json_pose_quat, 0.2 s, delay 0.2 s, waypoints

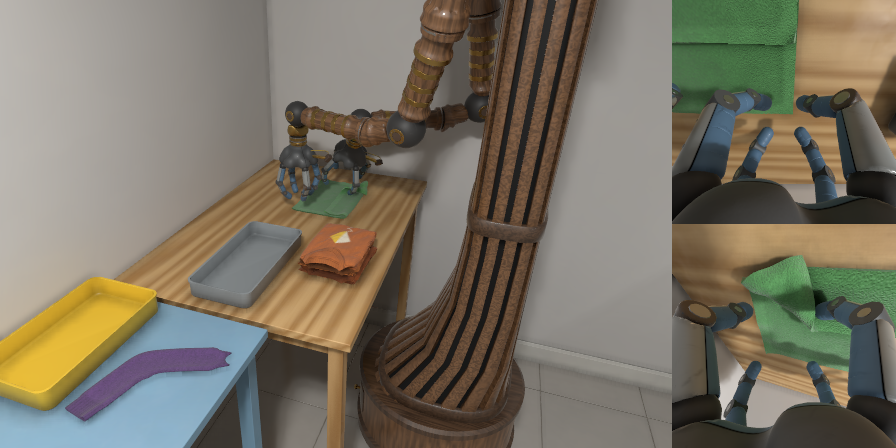R 480 -255 856, 30 -30 -91, 71 70 0, 120, tips 0 -70 179, 69 0 179, 0 70 179, -69 0 179. L 576 -47 867, 0 0 -100, -71 71 0, 55, tips 0 37 179, 38 0 179, 0 -38 179, -37 0 179. Base. Camera -57 1404 1580, 28 -84 -47, -94 -33 2
{"right": {"position": [0.480, -0.255, 0.856], "rotation": [0.199, 0.375, 0.902, -0.082], "gripper": 0.120, "thumb": [0.000, -0.070, 0.179], "index": [0.069, 0.000, 0.179], "middle": [0.000, 0.070, 0.179], "ring": [-0.069, 0.000, 0.179]}, "left": {"position": [0.576, -0.047, 0.867], "rotation": [0.002, 0.382, -0.924, 0.001], "gripper": 0.055, "thumb": [0.000, 0.037, 0.179], "index": [0.038, 0.000, 0.179], "middle": [0.000, -0.038, 0.179], "ring": [-0.037, 0.000, 0.179]}, "base": [0.000, 0.000, 0.000]}

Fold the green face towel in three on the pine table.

{"right": {"position": [0.481, -0.267, 0.857], "gripper": 0.121, "index": [0.070, 0.000, 0.179], "ring": [-0.070, 0.000, 0.179]}, "left": {"position": [0.576, -0.048, 0.867], "rotation": [0.004, 0.381, -0.924, 0.000], "index": [0.037, 0.000, 0.179], "middle": [0.000, -0.038, 0.178], "ring": [-0.038, 0.000, 0.179]}, "base": [-0.001, 0.000, 0.000]}
